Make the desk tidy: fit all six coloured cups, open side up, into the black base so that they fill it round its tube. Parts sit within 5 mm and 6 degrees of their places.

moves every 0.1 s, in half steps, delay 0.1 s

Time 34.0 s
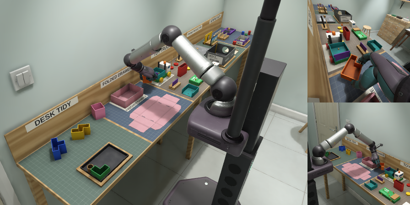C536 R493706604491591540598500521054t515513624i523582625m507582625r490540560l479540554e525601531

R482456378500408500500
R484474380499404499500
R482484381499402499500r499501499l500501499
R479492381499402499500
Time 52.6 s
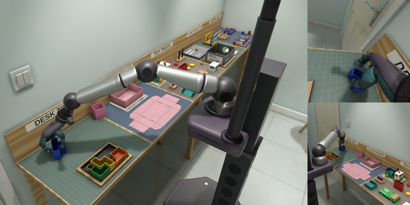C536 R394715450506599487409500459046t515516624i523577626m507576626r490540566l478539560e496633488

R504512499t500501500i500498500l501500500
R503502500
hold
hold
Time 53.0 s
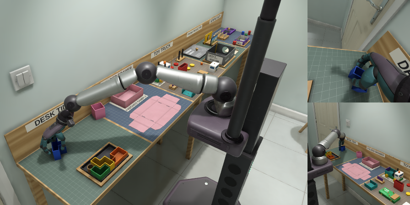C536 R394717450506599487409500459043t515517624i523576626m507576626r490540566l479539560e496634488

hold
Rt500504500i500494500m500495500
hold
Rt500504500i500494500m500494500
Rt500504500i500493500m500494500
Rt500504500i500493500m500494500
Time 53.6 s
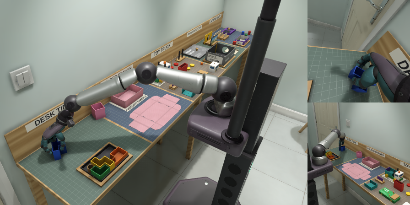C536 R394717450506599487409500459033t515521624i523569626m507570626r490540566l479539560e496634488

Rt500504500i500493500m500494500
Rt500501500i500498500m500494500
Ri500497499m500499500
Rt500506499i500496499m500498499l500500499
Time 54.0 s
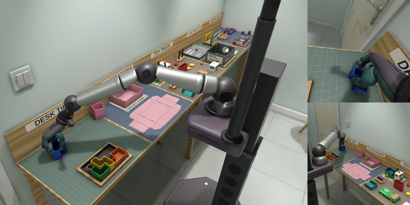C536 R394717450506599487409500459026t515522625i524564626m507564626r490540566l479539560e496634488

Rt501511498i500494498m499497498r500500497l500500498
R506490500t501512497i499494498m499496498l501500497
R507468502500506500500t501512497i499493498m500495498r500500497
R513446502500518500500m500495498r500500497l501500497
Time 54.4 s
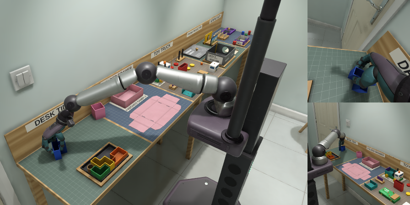C536 R394717450506599487409500460024t515524624i524563626m506564625r490540563l479539557e496632488

R525432500500542500500t501511498r500500497
R540436501500564500500r500500497l500500498
R551446504500582500500r500500497l500500498
R555454508501592501500
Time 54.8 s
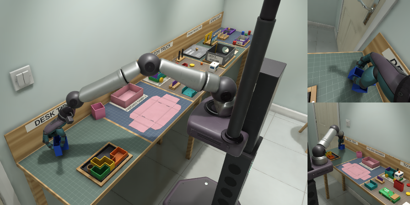C536 R398708449503599486402501482024t515524624i524562626m506564625r490539560l479539555e502615479

R558460511501598501500r500501498l500501498
R559462512501600501500
R561464511500602503500
R561466508501602504500r499501499l500501499
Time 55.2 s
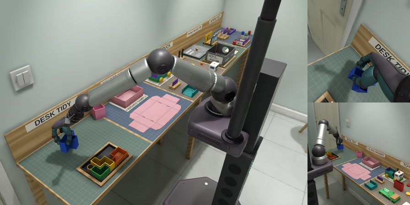C536 R407703451497599486406502534024t515524624i524562626m506564625r491540558l479540552e514606452

R562470507503602503500
R565476504503602503500
R566480502503600500500r500501499l500501499
R568484501503600500500
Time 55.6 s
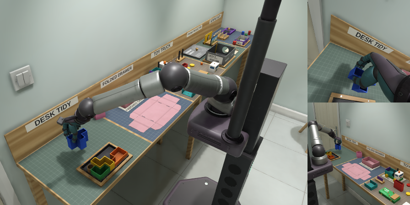C536 R416699452489599490439501579024t515524624i524562626m506564625r490541557l478541552e523612433

R568486501501600499500
R568488501501600499500r500502499
R568488501501600499500e485552487
R569492503501600499500e476550498
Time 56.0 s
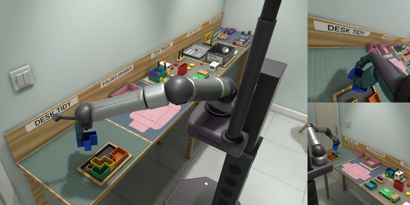C536 R425696453485599497483501599024t515524624i524562626m506564625r490542556l478542551e525617428

R571494501500598497500
R572500503500590497500
R575514503500570497500
R569526503500548497500
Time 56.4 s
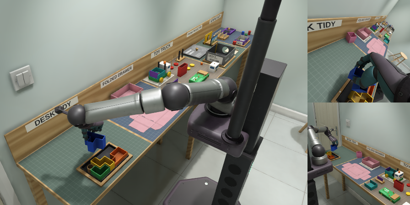C536 R437695454486599506541501591024t515524624i524562626m506564625r490543556l478542551e521623428

R549532502500526497500
R528528500
hold
hold
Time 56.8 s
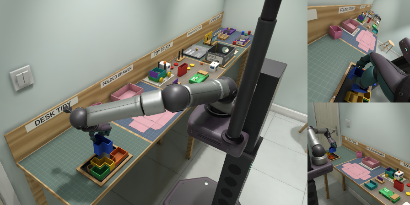C536 R444700454488599508555500584024t515524624i524562626m506564625r490543556l478542551e522624427

hold
Rt502512497
hold
hold
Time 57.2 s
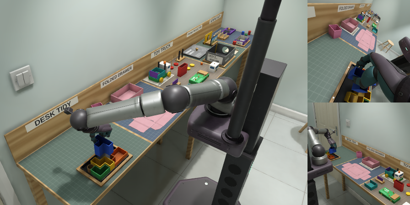C536 R444701454488599508555500583024t515524624i524563626m506564625r490543556l478542551e522624427

hold
R503498503499508499500
R503500503497512497500
R504504501497512497500
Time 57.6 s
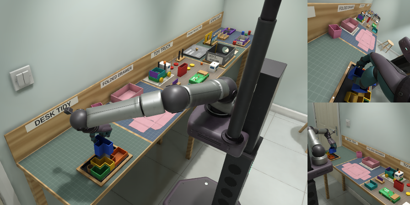C536 R444701454489599508557500582024t515524624i524563626m506564625r490543556l478542551e521624428

R506510497
R506514497
R503516497
R499518496
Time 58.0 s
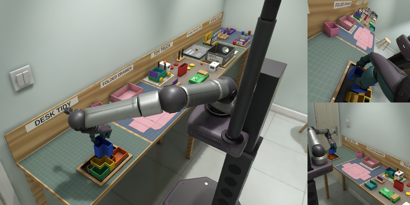C536 R445703454490599507560500580024t515524624i524563626m506564625r490543556l478542551e520626428

R496520496
R496522496
R500524497
R507526499
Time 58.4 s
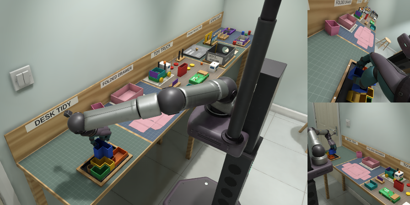C536 R444706453490599507560500580024t515524624i524563626m506564625r490543556l478542551e519629429

R514528497
R514528497
R510528499
R504530501
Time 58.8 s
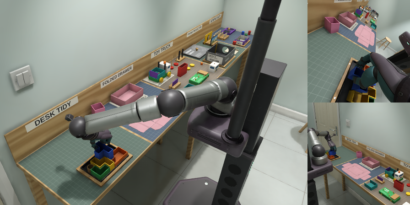C536 R445710453490599507560500580024t515524624i524563626m506564625r490543556l478542551e519630428

R501530501
R501524501
R501516501
hold
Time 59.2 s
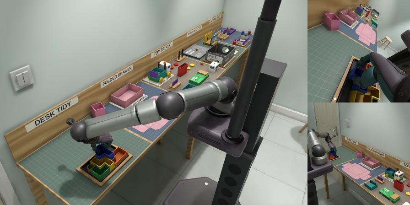C536 R445715453490599507560500580024t515524624i524563626m506564625r490543556l478542551e518632428

R503502500
hold
hold
R503498500t501506499i499496499m500498499
R501496499t499500500i500499500m500499500
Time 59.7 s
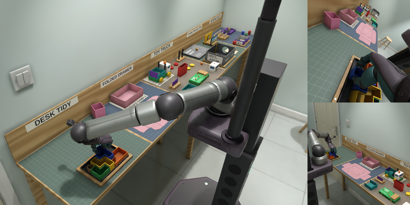C536 R445716453490599507560500580024t515524624i524563626m506564625r490543556l478542551e518633428

R500496497t500498500i500502500m500502500
R499492496t500496500i500504500m500504500
R500476497t500491500i500515500m500513500r500499502l500499501
R500454503t500479500i500524500m500523500r500496503l501497503
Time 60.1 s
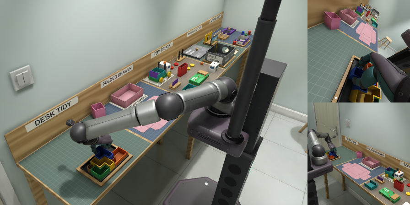C536 R445715452490599507560500580035t515519624i524569626m507569625r490543556l478541551e518633428

R497428523497502508500t500478500i500526499m500525500r500499505l501498505e518454499
R495410549493504521500t500486500r500499503e528426498
R490412590488508542500r500501505l500500502e542404498
R487428624485512559500l500501503e548396504
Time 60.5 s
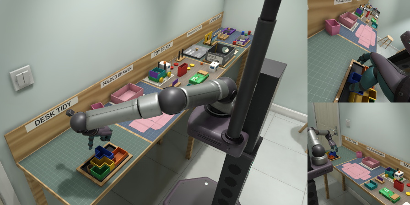C536 R443703458481598504561509579080t515499625i524594625m507594625r490541561l479539556e522622428

R483450650489516566500r500501503e538416508
R480466661495520564500r500500502l500500503e518448513
R475478664509524550500e490492515
R472488664522526534500
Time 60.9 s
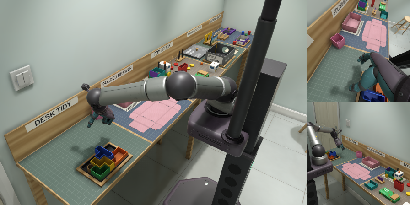C536 R438696483449586504562533572081t515499625i524594625m507594625r490541565l478539559e526612430

R468492662535530516500r500499501
R465496659545534498500
R462502656551538484500
R462512651550538474500
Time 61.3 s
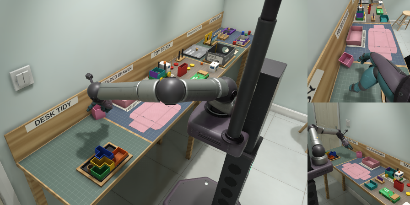C536 R432695510450581531573520566081t515499625i524594625m507594625r490540566l478539559e514625435

R468528628539530477500
R480540600524518485500
R491542562513508493500
R498534530
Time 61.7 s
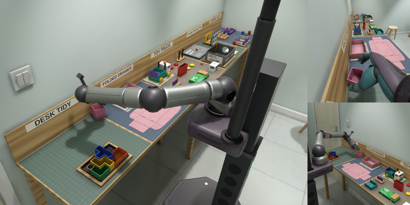C536 R428701528464578551582501557081t515499625i524594625m507594625r490540566l478539559e503641449

R501522510
hold
R501504501
hold
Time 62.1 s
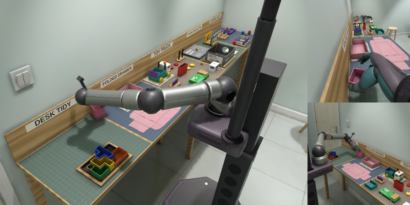C536 R427704530464578552582500557081t515499625i524594625m507594625r490540566l478539559e502643450

hold
hold
R503516500t500504500i500496500m500497500
R504534499m500498500
R504550499500502500500m500497500
